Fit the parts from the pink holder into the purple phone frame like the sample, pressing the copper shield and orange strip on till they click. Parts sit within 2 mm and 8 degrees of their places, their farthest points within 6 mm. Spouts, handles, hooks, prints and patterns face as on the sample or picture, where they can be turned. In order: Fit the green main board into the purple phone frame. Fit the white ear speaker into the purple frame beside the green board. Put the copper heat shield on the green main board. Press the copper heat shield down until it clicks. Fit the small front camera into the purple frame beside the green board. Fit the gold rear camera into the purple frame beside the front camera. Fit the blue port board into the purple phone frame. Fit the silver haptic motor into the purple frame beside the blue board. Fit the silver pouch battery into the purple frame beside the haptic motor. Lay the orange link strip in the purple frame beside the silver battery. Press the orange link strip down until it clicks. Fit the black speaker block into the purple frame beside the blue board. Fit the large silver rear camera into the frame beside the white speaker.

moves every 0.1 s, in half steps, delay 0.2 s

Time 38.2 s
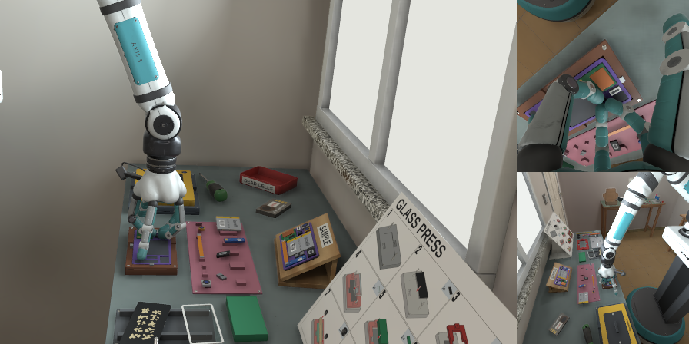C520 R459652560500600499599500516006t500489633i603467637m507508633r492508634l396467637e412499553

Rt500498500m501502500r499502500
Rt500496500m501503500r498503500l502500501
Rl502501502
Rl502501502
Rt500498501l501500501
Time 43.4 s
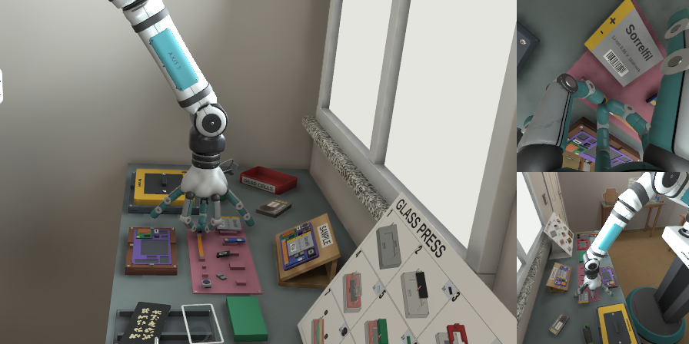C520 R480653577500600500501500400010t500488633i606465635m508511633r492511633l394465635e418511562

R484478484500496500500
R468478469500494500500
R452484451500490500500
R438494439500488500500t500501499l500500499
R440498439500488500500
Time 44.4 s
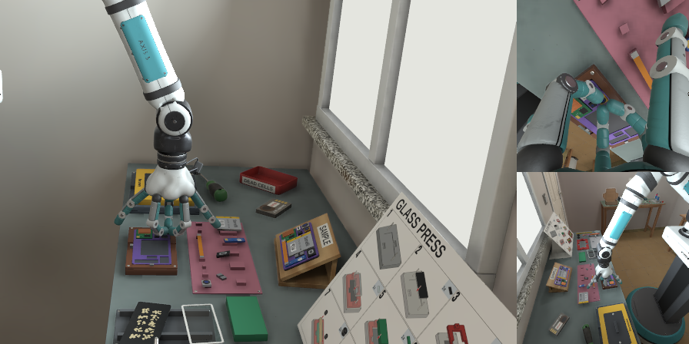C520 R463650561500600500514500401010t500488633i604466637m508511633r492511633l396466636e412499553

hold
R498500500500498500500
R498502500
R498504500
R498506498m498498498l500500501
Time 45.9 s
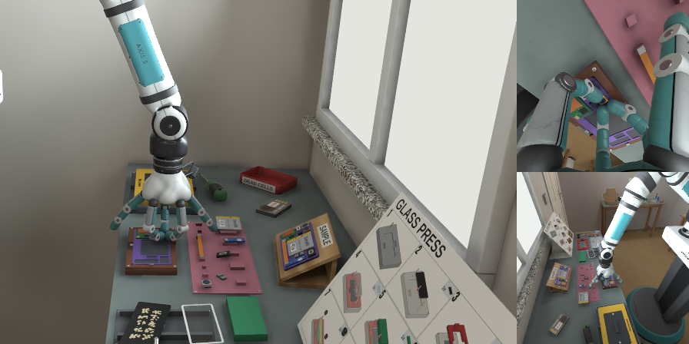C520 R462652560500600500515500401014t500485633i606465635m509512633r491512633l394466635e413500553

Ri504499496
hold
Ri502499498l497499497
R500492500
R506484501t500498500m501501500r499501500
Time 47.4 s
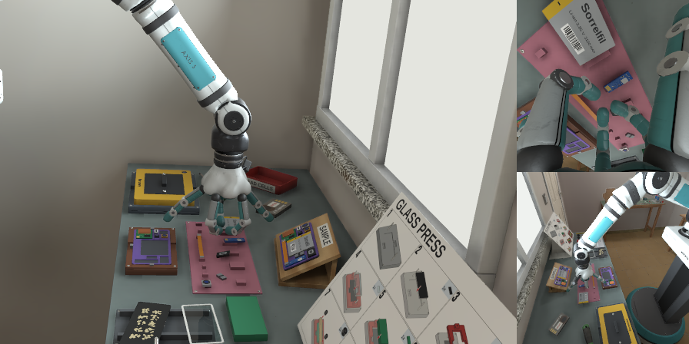C520 R495648566499600500524500403022t500481633i611464631m511515633r489515633l387463629e422515554

R508500501
hold
R498498498
hold
hold
hold
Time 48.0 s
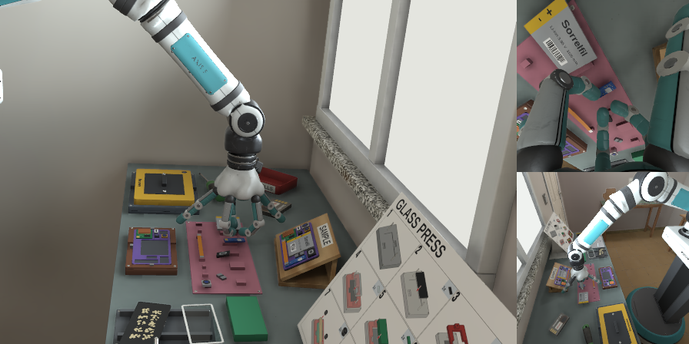C520 R499649566500600500525500403022t500481633i611464631m511515633r489515633l387463629e423518555

R498502498
R498508498
R496516499
R496520499
R498518498
R498512498
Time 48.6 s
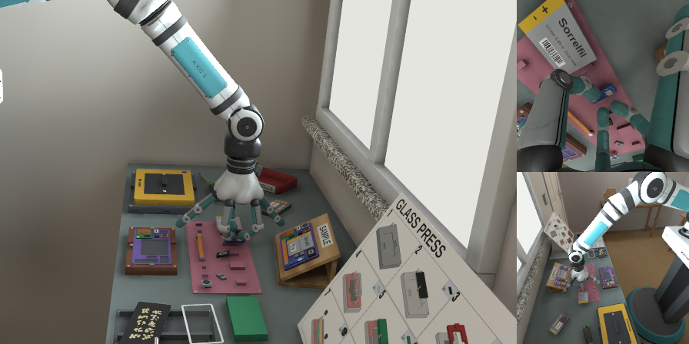C520 R499652566500600500524500403022t500481633i611464631m511515633r489515633l387463629e424520555

hold
hold
Rt500502500m499498500r501498500
Rt500505500m497496500r503496500
Rt500505500m497496500r503496500
Rt500505500m497496500r503496500
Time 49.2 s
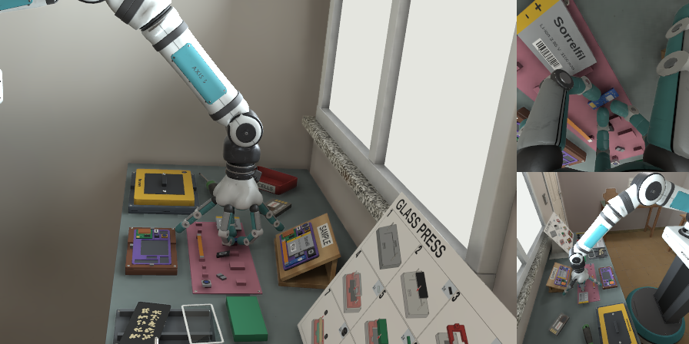C520 R499654566500600500525500403018t500483633i611464631m510514633r490514633l387463629e424522555

Rt500505500m497496500r503495500
Rt500502498i501500499m499498498r501498498l501500501
Ri499500501l503501503
R498500498i498501501l504501503
Ri498501501l504501503
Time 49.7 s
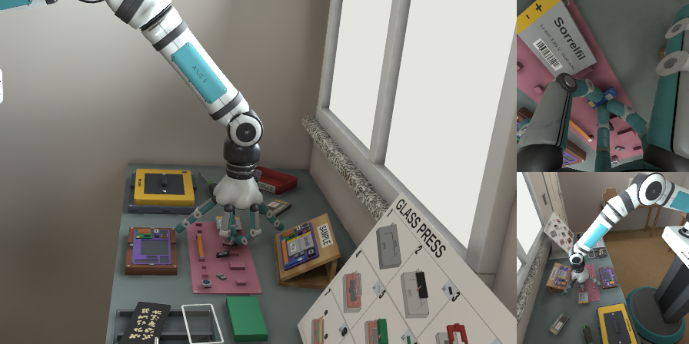C520 R499654566500600500525500403013t500485634i610464632m508512633r492512633l388464630e424522555

Ri499501501m501498499r499498499l503501502
Rt500503498i496501503l505502504
hold
R498490498
R495482495
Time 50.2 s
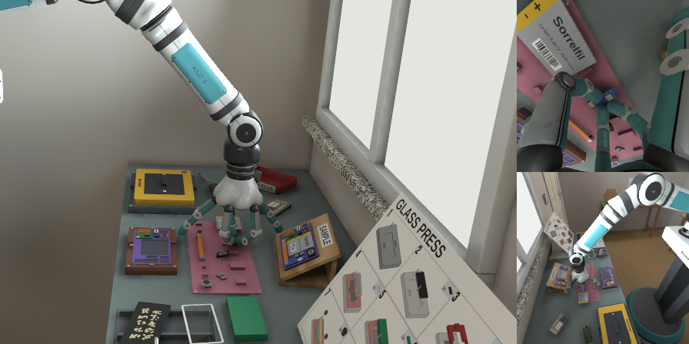C520 R499654566500600500524500403013t500485633i606466635m508512633r492512633l394466635e424522555

R484474486500502500500
R469472476
R453478459500504500500
R437490447
R428498438500504500500
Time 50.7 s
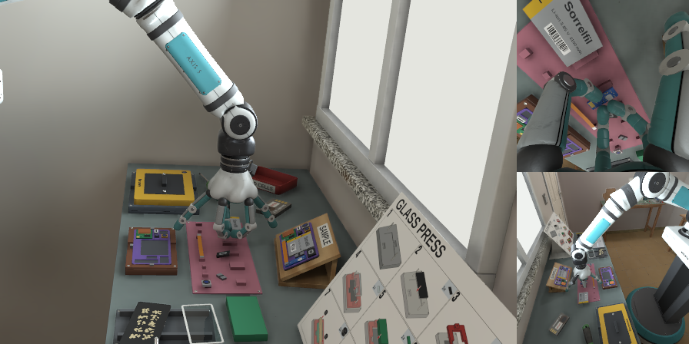C520 R493648561500600500523500403013t500485633i605466636m508512633r492512633l396466636e421513552

R426498435500506500500
R424498435
R424498435500504500500
R424498435500506502500
R428500438500506502500
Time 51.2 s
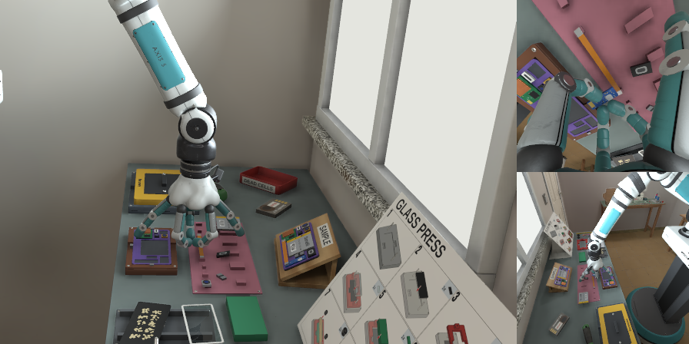C520 R473648545501600500519500402013t500485633i605466636m508512633r492512633l396466636e415501543

R437504445
R447508456500502500500
R466508471500502500500
R482508485
hold
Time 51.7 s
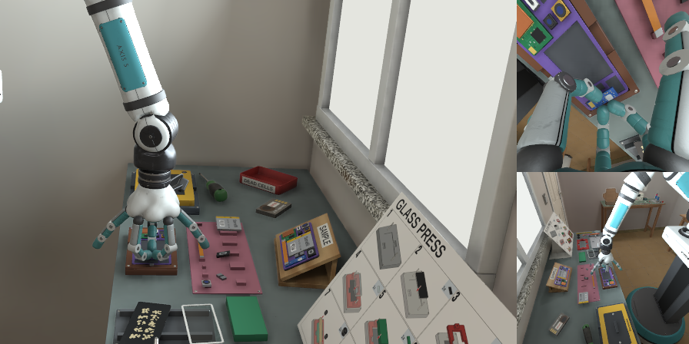C520 R458650532500600500516500401013t500485633i605466636m508512633r492512633l396466636e411497536

hold
R498498498
R498498498
R498498498500502500500
R498500500
hold
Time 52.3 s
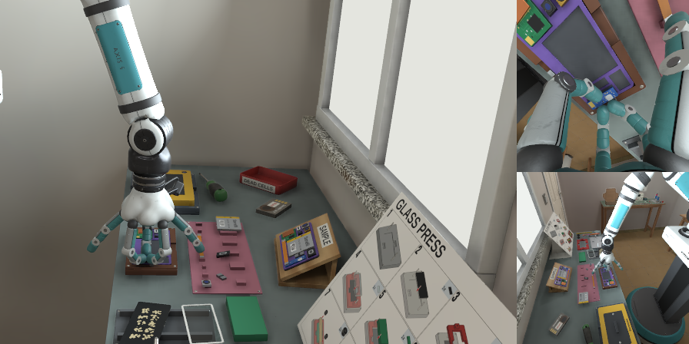C520 R457651531500600500515500401013t500485633i605466636m508512633r492512633l396466636e412497535

R498502500
R498504500
R498504498
R498502498i499500501m501499500r499499500
Rt500501499
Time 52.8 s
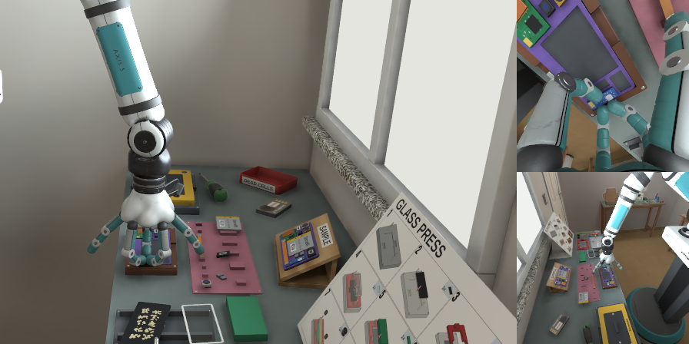C520 R457652531500600500515500401013t500485633i605466636m508512632r492512633l396466636e412498535

Rt500499500i500500499m500501500r500501500
Ri500500499r500501500
Rt500499500i501500499m501502500
Rt500498500r499501500
Rr499501500
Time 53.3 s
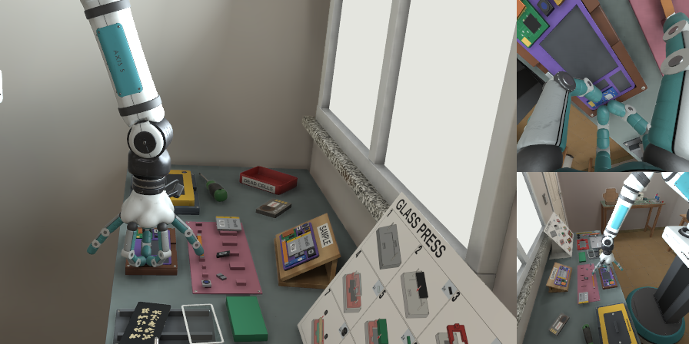C520 R457652531500600500515500401016t500483633i605466635m509513632r491513633l396466636e412498535

Rm501502501
Rm501502501
hold
Rm501502501
hold
R500494498m501501502
R506488499500496500500t500498500m503503502r499502500
R523486497500486500500i502499499m502502501r498503500l498499498
R543488496500476500500i505498496m501501500r498502500l495498496
R570492493500462500500t500499499i506498496m500500499l493498494
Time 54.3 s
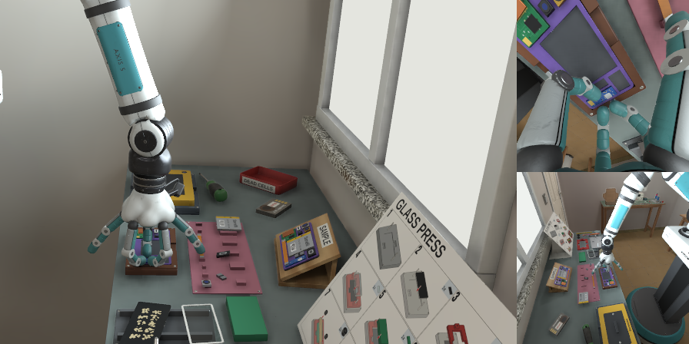C520 R458651531500600500517500401020t500482633i605466635m511515634r490514633l396466636e412497536

R588496492500452500500i505499496l494498495
R598498491500448500500l496498496
R596500491500448498500i502500498l497499498
R586500492500452498500
R572500492500460498500
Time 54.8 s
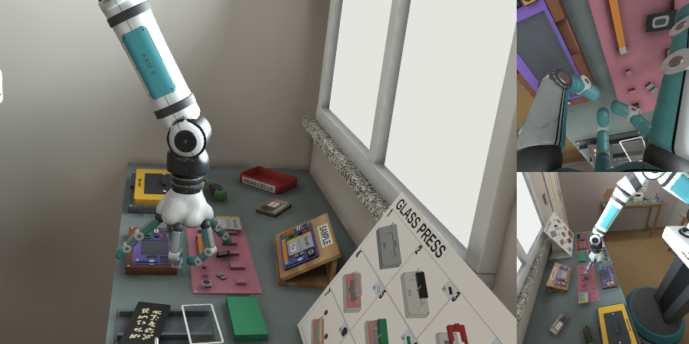C520 R480649529499600500554500416023t500480632i612464630m511516633r489516633l389464630e419508535

R547500494500474500500
R523502497500486500500
R508500499500494498500
hold
R498498498
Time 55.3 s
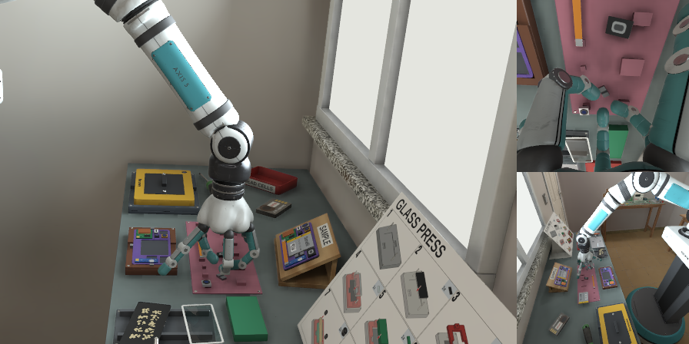C520 R494650528499600500575500433023t500480632i612464629m511516633r489516633l387463629e422515535

hold
hold
R498502500
R496508499
R496516499
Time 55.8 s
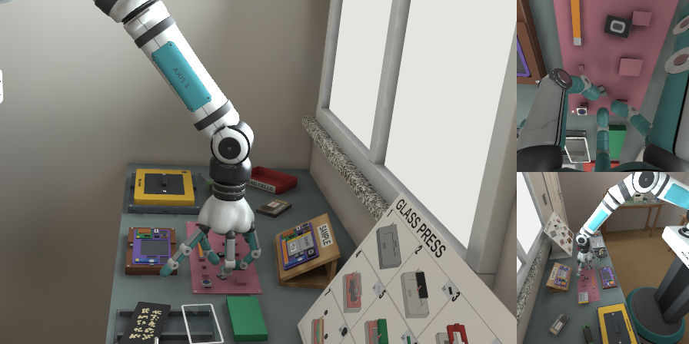C520 R494651528500600500575500433023t500480632i613464629m511516633r489516633l387463629e422515535

R498522500
R498518498
R498510498
R498504498
R498500500
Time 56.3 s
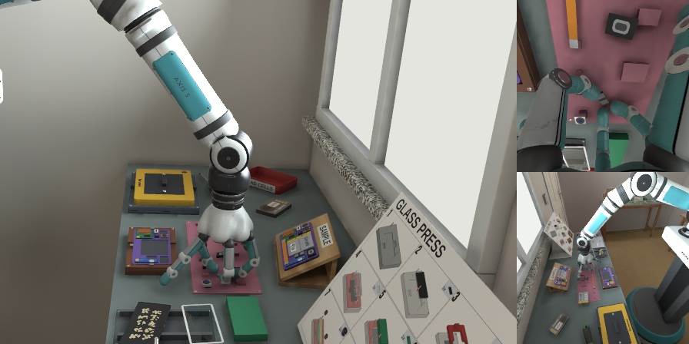C520 R494655528500600500575500433023t500480632i613464629m511516633r489516633l387463629e424519534

hold
Rt500502500m499498500r501498500
Rt500505500m497496500r503496500
Rm497496500r503496500
Rt500505500m497496500r503496500
Rt500500499m500499500r500499500
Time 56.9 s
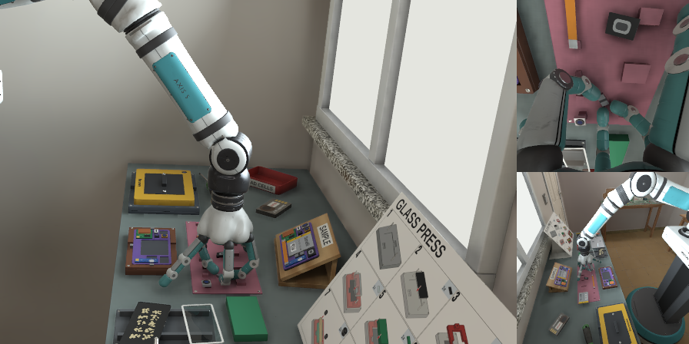C520 R494655528500600500575500433017t500483633i613464629m510514633r490513633l387463629e424519534

Rt500502498i498500502m499498498r501499498l501500501
Ri496501503l503501502
Ri495501504l504501503
Ri495502504r501499499l503501503
Rl505502504
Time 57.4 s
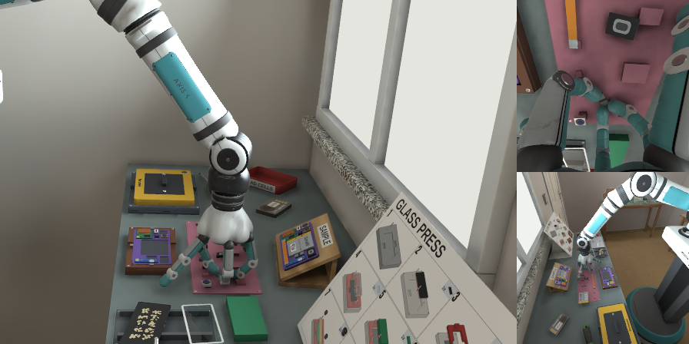C520 R494655528500600500575500433016t500484633i610464631m509513633r491512633l390464631e424519534

hold
Ri497501502l503501502
R498490500i497501502l502501502
R494480499500496500500
R479468503500484500500
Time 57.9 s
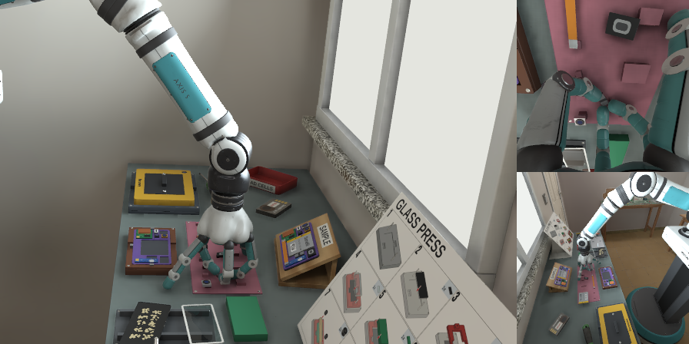C520 R494655528500600500575500433016t500484633i605466635m509513633r491512632l395466636e424518534

R460462509500470500500
R436470513500450500500i499500501l499499499
R415486519500432500500
R404496521500422500500
R402498523500420500500
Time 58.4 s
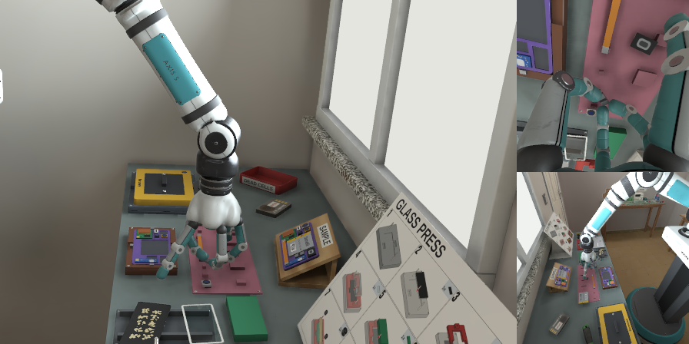C520 R484648530500600500591500458016t500484633i604466636m509513633r491512632l396466637e417506536

R412502520500428502500
R427506514500440502500
R453508508500462502500
R473508504500480500500r500499500l501500500
R490506503502492500500
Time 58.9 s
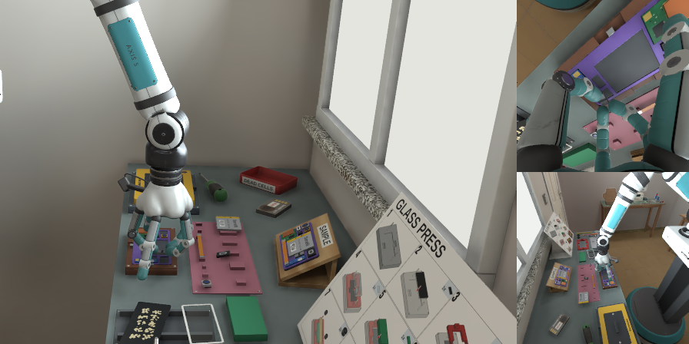C520 R461649536500600500598500520016t500484633i603466637m509513633r491512632l395466636e412497539

Rl501501501
hold
hold
R498498498500506500500
R498498500500512500500
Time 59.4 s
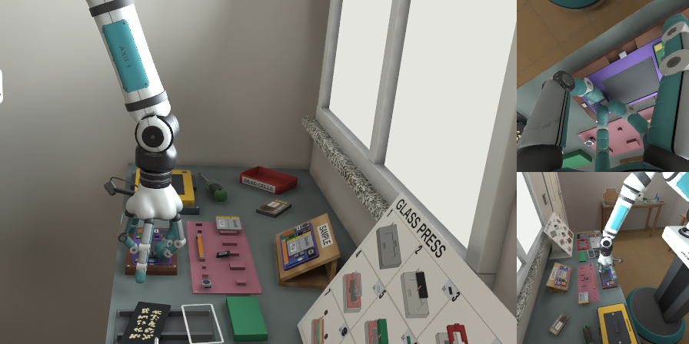C520 R460650537500600500597500526015t500484633i603466637m509512633r490513633l396466636e412497539

R498500500
hold
R500504498
R500506498
R498504500500502500500
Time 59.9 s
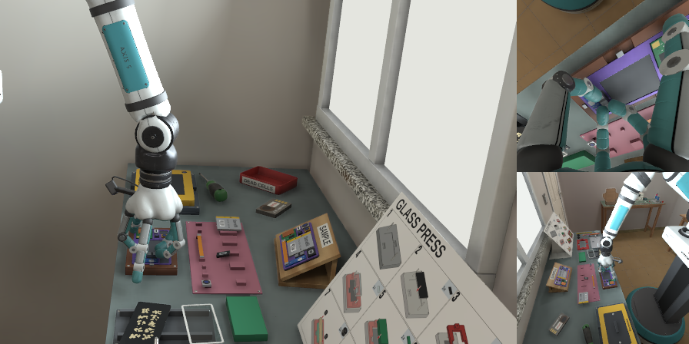C520 R459651537500600500598500521015t500484633i603466637m509512633r490513633l396467637e413498539

R496502499m499499499
Rt500501500r501500500
Rt500499500m500501500r500501500
hold
Rt500498500m501501500r499501500
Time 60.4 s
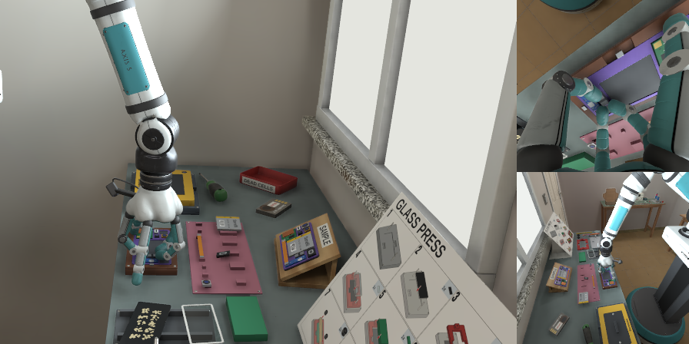C520 R460652537500600500598500520015t500484633i603466636m509512633r490512633l396467637e413498539

Rm502501500r498502500
Rm501501500
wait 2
R500490500
R503482505t500499500m501502500r499501501
R513476520t500495500i502500499m503505500r497504500l498499498
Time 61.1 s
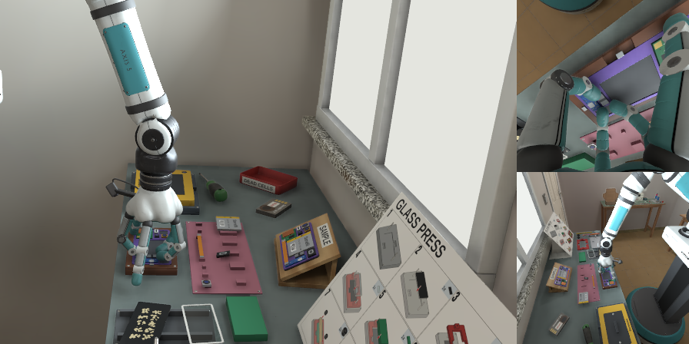C520 R460651537500600501598500520020t500482633i604466636m510514633r489514633l396467637e413498539

R525474538498502500500t500492500i505498496m505507500r495507500l495498496
R541482558t500490500i507498495m507509500r494509500l493498494
R552494576500504500500t500489502i506498495m507509502r494510502l494498495
R557498585t500490505i505499496m507510506r494510506l496499496
R559498587502504498500t500493504
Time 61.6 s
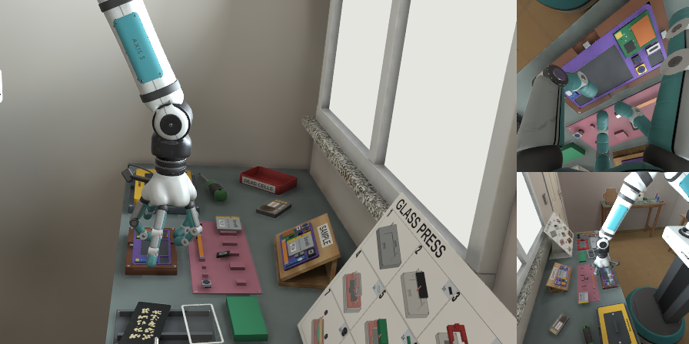C520 R468647549500600499598501518041t500471633i610464632m517523633r483523633l390465632e413499546

R559498587502504498500i502499498r497504503l498499498
R559498585500506500500
R559498585
R557498585502504498500
R550498575502504498500
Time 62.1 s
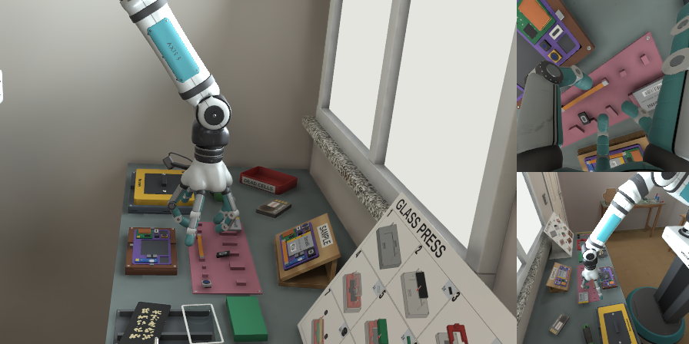C520 R485647573499600499599501514057t500464637i613463629m521530638r479530638l387463629e418509558

R542500562t500499501
R529502542
R515502522
R505500507500502498500
hold
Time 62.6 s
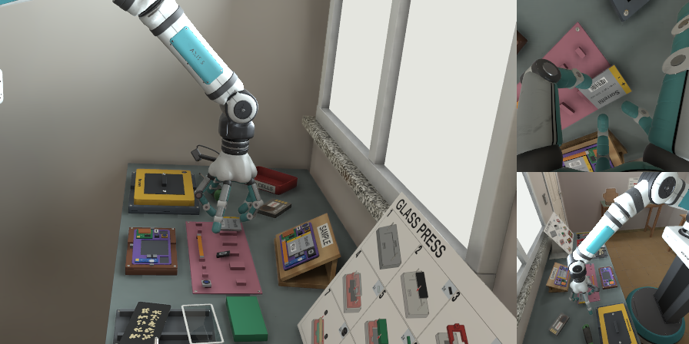C520 R495648587500600500599500512057t500463638i613463629m521530638r478530638l387463629e421519565

hold
hold
hold
R500496498
hold
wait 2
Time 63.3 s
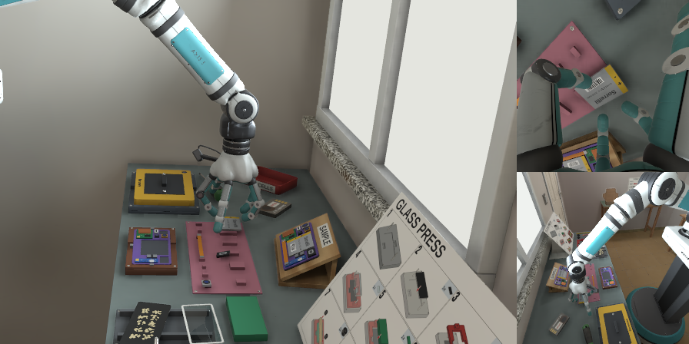C520 R496648588500600500599500511057t500463638i613463629m521530638r478530638l387463629e421519566

R498502498
R498506498
R498514498
R498518498
R498516498
R496512497t500502498m499499498r501498498
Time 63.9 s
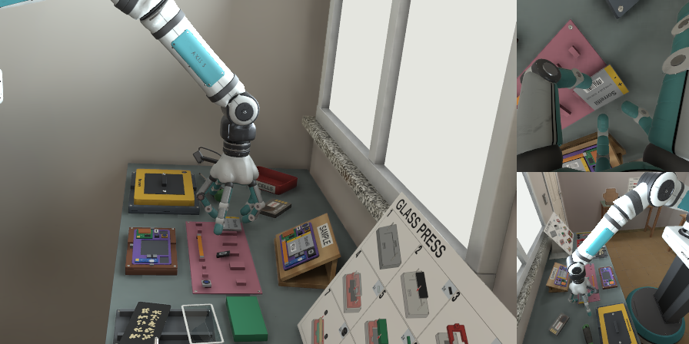C520 R496650587500600500599500511057t500463638i613463629m521530638r478530638l387463629e421521566

R496506497t500505494m497496494r503496494
R498504498r503496495
R498502498t500501500m501500500r500499500
Rt500501502i498501501m500499501r500499501l502501502
Rt500503502i494502505m500498501r501497501l505502505
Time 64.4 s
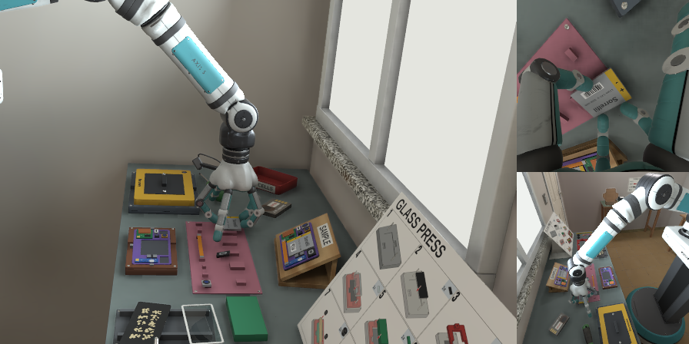C520 R496653587500600500599500511052t500465634i613463629m519528634r481528634l387463629e422523566

Ri494502505m498497500l506502505
Rt500504498i494502505m498496497r502495497l506502505
Ri494502505l506502505
R498502498i494502505m498496497l506502505
R498494498i494502504m499497499r501496498l506502505
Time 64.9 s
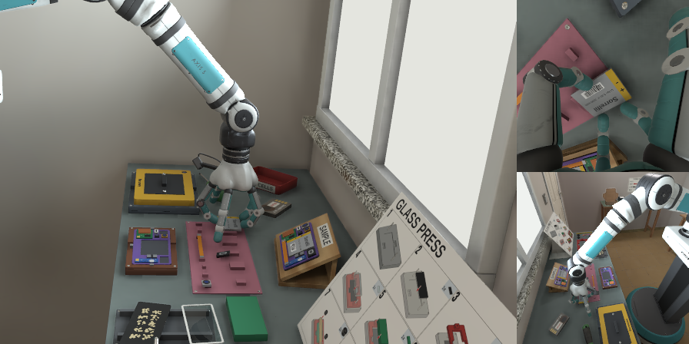C520 R496653587500600499599500511053t500465636i606465635m520528636r480528636l393466635e422523566

R495482495t500503499i494502504r500497499l503501502
R488468486i496501502m500498500l499499499
R477458475502498500500i499500500l497499497
R460466456i502500499l494498496
R446480440500498500500i503499498m501498499
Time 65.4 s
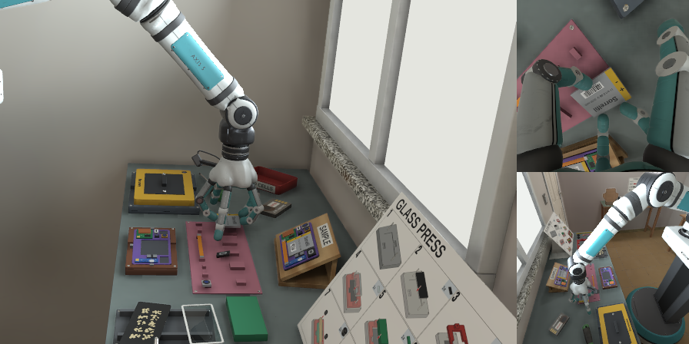C520 R494649586500600500599500511053t500464636i598468640m519528635r480528635l400467640e420516564

R439492429i503499498r499498499l495498496
R436496425i502499499
R434498424500498500500m501498500
R433498426i501500499
R434498424500498502500
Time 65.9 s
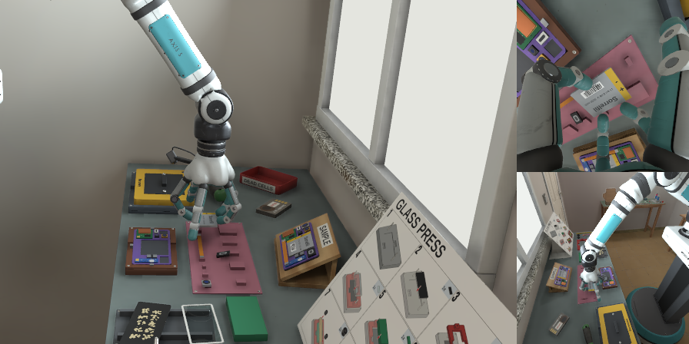C520 R479645569500600500599500513053t500464636i602467638m520528635r480528635l394465635e415502555

R435500427i501500499r500498500l499500499
R444506436500498500500
R456514450
R472516468l501501501
R484514484
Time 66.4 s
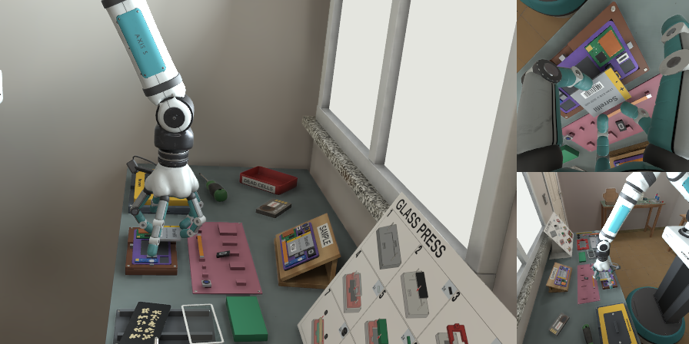C520 R463646551500600501599500515053t500465636i603467637m520528635r480528635l394465635e411496546

R493506493
hold
hold
hold
R500500500
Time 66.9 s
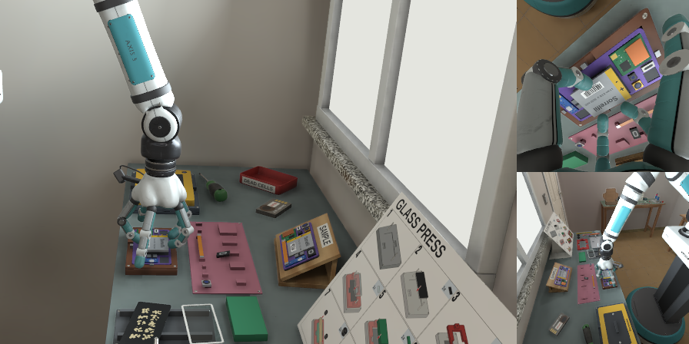C520 R460649547500600500599500515053t500465636i603467637m520528635r480528635l395466636e411496545

R500502498
R498506498
R498506498
R498504500
R498502500
hold
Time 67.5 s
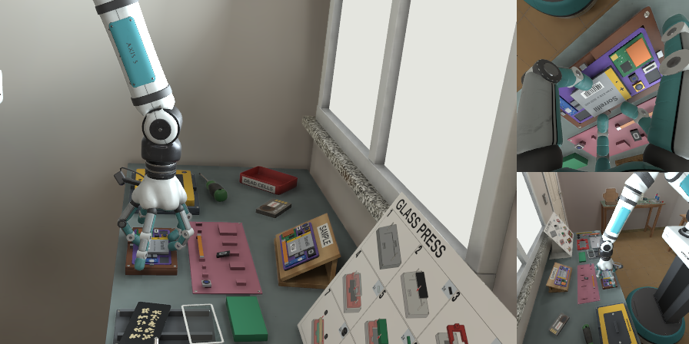C520 R460650547500600500599500515053t500465636i603467637m520528635r480528635l395466636e412498545

R498500498
hold
hold
hold
R498498498t500502499m500499500r500499500
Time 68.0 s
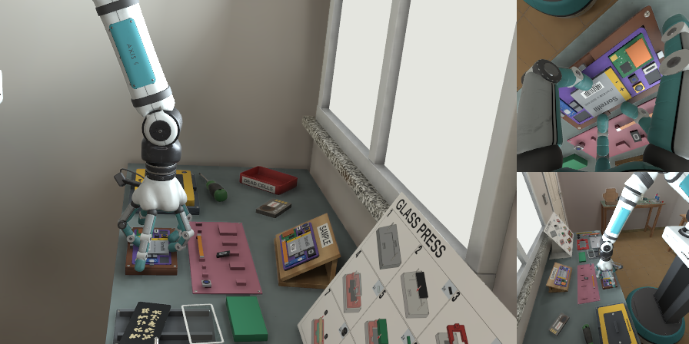C520 R460651548500600500599500515053t500465636i603467637m520528635r480528635l395466636e413498545

R498496498t500501500
Rt500500501m500500501r500500501
Rt500499501m501501501r499501501
Rm501501502r499501502
Rt500498502i504499497m501502503r498502503l497499498
Ri507498495l495498496
Ri507498495l494498495
Ri506498495
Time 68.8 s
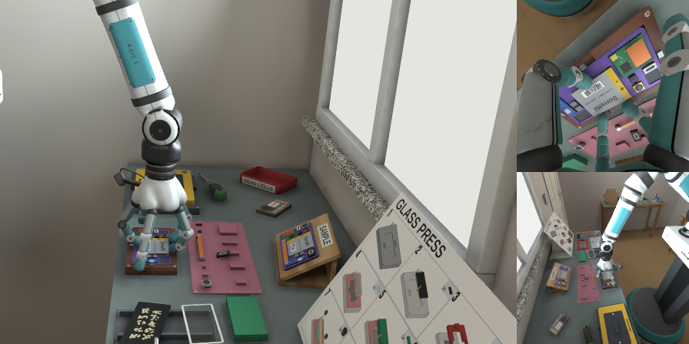C520 R460650547500600500599500515058t500463639i606466635m522530639r478530638l393465634e412498545

R498494498t500501499
R501492496t500502498i503499497m499499498r502499498l498499498
R502490486t500505494m497496494r504496494
R505490476498500502500
R505494478488500511500m498497496r502496496
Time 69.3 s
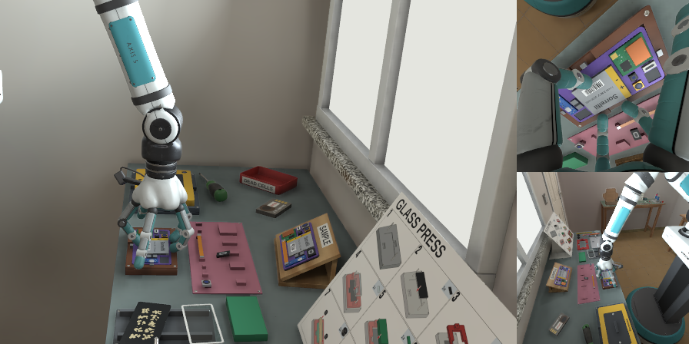C520 R461649546500600500599500515054t500465636i612464629m521528637r479529637l388464630e412497544

R504502486481500520500
R505508495484500514500m499499499
R500510498493500505500t500500503i499500501m499498499r501499499
Rt500503500i496501504m497495497r504496497l502501502
R492500497t500501499i500500501m500499500r501500500l500500499
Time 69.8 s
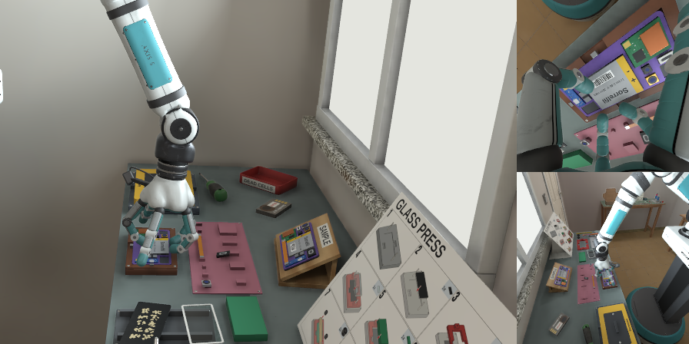C520 R462650543490599490598511514047t500468633i613464629m518525633r481525633l388464630e415501546

Rm500501501
R494498497
Rr499501501
Ri502499498l499500500
Rl500500501
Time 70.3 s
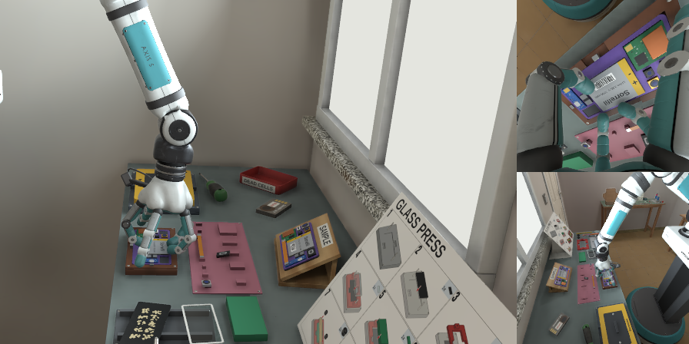C520 R461650543490599490598511514045t500469632i611464631m518525633r482525633l388464629e415501546

R500496500502500498500l500500501
R500488500512500489500i500500499
R500482498519500480500
R501486494514500484500l499500499
R499494496
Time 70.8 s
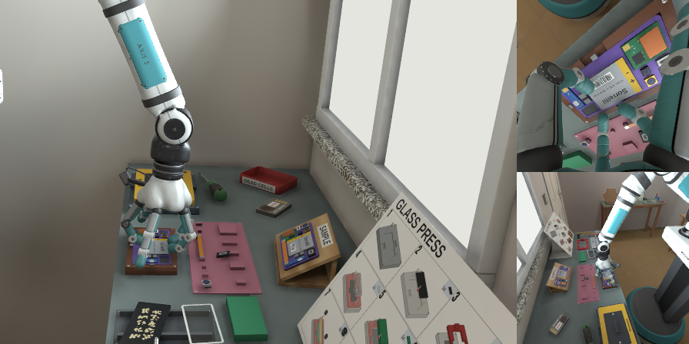C520 R462649543497600497599503515045t500469632i612464630m518525633r482525633l388464630e412497544

Ri500500501
Rl498499498
Ri500500501
hold
Rl500500499
